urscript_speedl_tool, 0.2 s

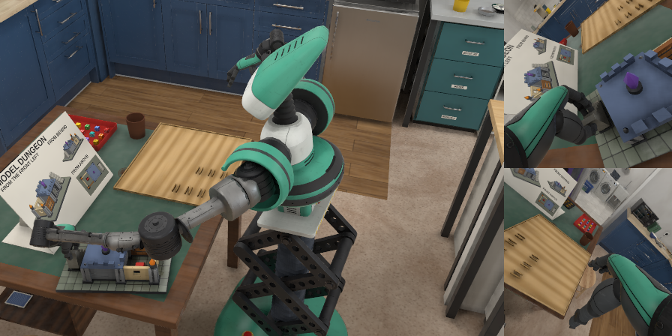R 10 940 1670, -1 100 0, -98 -1 21, 96, tips 15 -12 123, 21 106 124, 4 106 125, -13 107 122, -28 104 102. L -504 1171 1026, -1 100 1, 3 1 -100, 19, tips 15 -31 124, 24 -64 125, 6 -65 124, -10 -43 56, -22 -42 51. Base. Camera 1255, 2 62 78, 100 -4 0

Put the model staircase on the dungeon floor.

speedl(in_tool([0.000, 0.000, 0.000, 0.00, 0.00, 0.00]), a=5) # right
rq_move(0) # right
set_thumb([0.000, 0.000, 0.000]) # right
set_index([0.000, 0.000, 0.000]) # right
set_middle([0.000, 0.000, 0.000]) # right
set_ring([0.000, 0.000, 0.000]) # right
set_little([0.000, 0.000, 0.000]) # right
speedl(in_tool([-0.001, 0.000, 0.025, 0.00, 0.00, -0.01]), a=5) # left
rq_move(245) # left
set_thumb([0.000, 0.000, 0.000]) # left
set_index([0.000, 0.000, 0.000]) # left
set_middle([0.000, 0.000, 0.000]) # left
set_ring([0.000, 0.000, 0.000]) # left
set_little([0.000, 0.000, 0.000]) # left
set_base([0.000, 0.000, 0.00])
